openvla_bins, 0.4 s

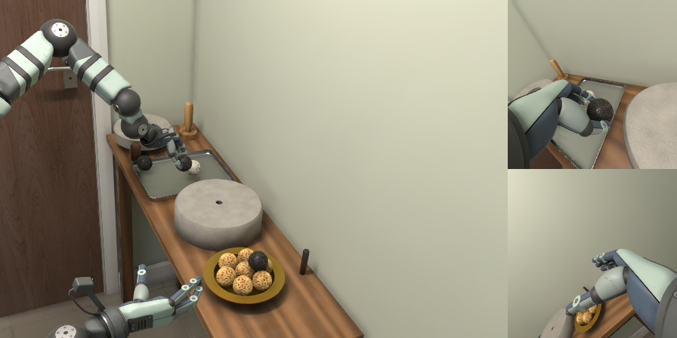R -144 184 982, 22 -54 81, 97 21 -12, 81, tips 13 -10 103, 18 89 104, 3 90 105, -11 90 102. L -201 -24 1617, 43 80 41, -17 52 -84, 27, tips 13 -12 104, 13 -65 105, 5 -37 56, -8 -35 50. Base. Camera 974, 9 -85 -52

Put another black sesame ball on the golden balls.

128 128 128 128 128 128 255 128 128 128 128 128 128 128 128 128 128 128 128 160 157 64 128 143 133 39 128 128 128 128 128 128 128 128 128 128 128 128 128 128 128
